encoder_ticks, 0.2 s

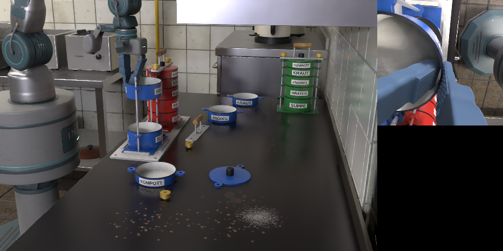R joints 19 10 124 0 46 -91, 417 -134 194, 0 0 -100, -95 31 0, 3. Torso joints 19. Base. Camera 770 -1426 505, -12 94 -32, 99 13 0
2266,2161,3454,2050,2575,1013,3,19,0,0,2048

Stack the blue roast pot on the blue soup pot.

2265,2215,3489,2050,2484,1013,0,19,0,0,2048
